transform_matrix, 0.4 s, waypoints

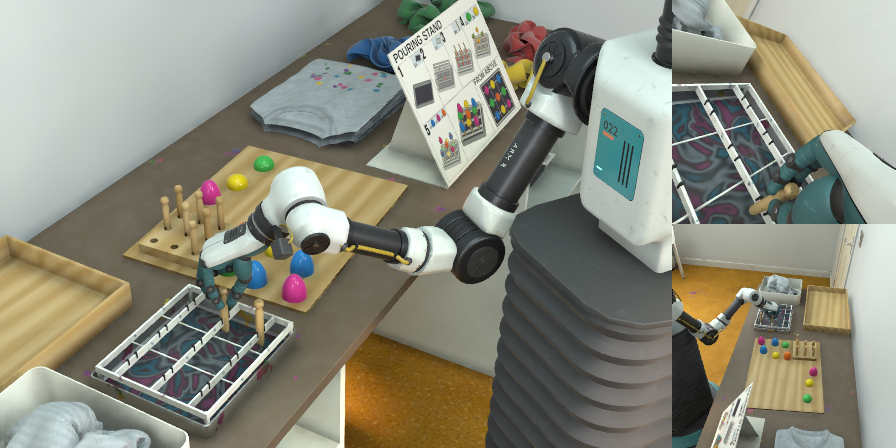R 566 -292 86, 7 -5 -100, 90 -42 9, 3, tips 15 36 124, 24 52 125, 6 56 126, -10 43 56, -22 42 51. Base. Camera 921 855 1025, -36 -75 -56, -90 43 0
matrix: 0.425 0.902 0.074 0.566 0.905 -0.422 -0.052 -0.292 -0.016 0.089 -0.996 0.086; gripper: 0.003; thumb: 0.015 0.036 0.124; index: 0.024 0.052 0.125; middle: 0.006 0.056 0.126; ring: -0.010 0.043 0.056; little: -0.022 0.042 0.051
base: 0.000 0.000 0.000

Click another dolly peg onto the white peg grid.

matrix: 0.424 0.903 0.071 0.566 0.906 -0.421 -0.051 -0.293 -0.016 0.086 -0.996 0.102; gripper: 0.027; thumb: 0.015 0.024 0.124; index: 0.025 0.069 0.126; middle: 0.006 0.068 0.125; ring: -0.010 0.043 0.059; little: -0.022 0.041 0.054
